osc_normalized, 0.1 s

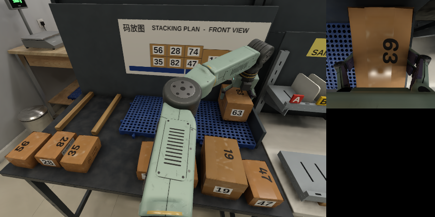R 843 -356 941, 26 -4 -97, -17 -99 0, 105. Base. Head -1 38. Camera 243 -2 1353, 79 -2 -61, -2 -100 0

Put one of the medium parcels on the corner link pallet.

[0.030, -0.002, -0.042, 0.000, 0.000, 0.000, -0.68, 0.000, 0.000, 0.000, 0.000, 0.000]
